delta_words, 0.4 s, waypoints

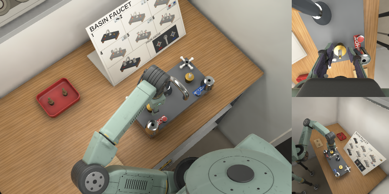R 79 1215 464, 0 100 0, 43 0 -90, 43. Base. Camera 1328, 4 92 38, 100 -5 0

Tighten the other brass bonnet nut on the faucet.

R down 1 ccw 1 close 19 B500500500
